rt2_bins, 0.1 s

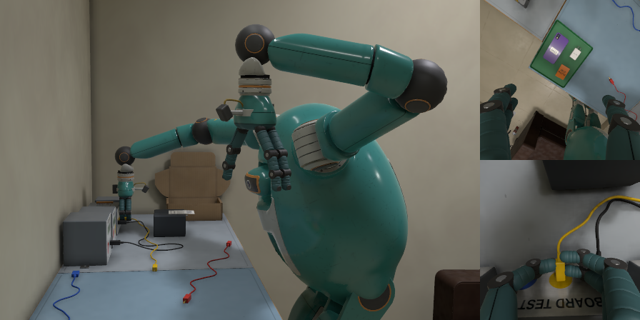R 533 -548 796, -1 0 -100, 3 100 0, 5, tips 0 -13 130, 12 8 129, -12 12 132. L 266 472 1091, 0 0 -100, 50 -87 0, 126, tips 0 75 145, 12 -74 147, -12 -74 147. Base. Camera 450 1436 1224, -16 -98 -10, -99 16 1

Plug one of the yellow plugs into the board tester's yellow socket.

0 128 128 128 128 128 128 215 128 126 129 128 131 129 128 131 128 128 128 128 128 128 128 0 128 128 128 128 128 128 128 128 128 128 128 128
